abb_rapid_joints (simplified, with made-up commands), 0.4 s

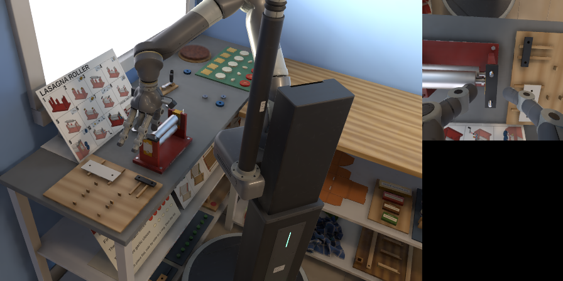R joints 7 36 84 122 -61 70 -51, 262 373 1030, -1 2 -100, -65 76 2, 37, tips 0 -35 177, 30 124 157, 0 25 178, -30 121 161. Torso joints 777. Base. Camera -822 657 1870, 71 -35 -62, -38 -92 8
MoveAbsJ [6.8,36.3,83.6,122.4,-61.2,70.3,-51.1], v10, fine, tool0;
g_MoveTo 37.4;
Set_thumb [0.0,-35.2,177.0];
Set_index [30.3,124.4,157.3];
Set_middle [0.0,25.5,177.6];
Set_ring [-30.3,120.6,160.6];
Set_torso [777.5];
Set_base [0.0,0.0,0.0];

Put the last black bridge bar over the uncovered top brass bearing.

MoveAbsJ [-7.2,35.7,80.6,122.4,-61.1,68.9,-38.9], v300, fine, tool0;
g_MoveTo 31.8;
Set_thumb [0.0,-29.0,176.2];
Set_index [30.3,123.9,157.6];
Set_middle [0.0,25.8,177.5];
Set_ring [-30.3,123.6,157.7];
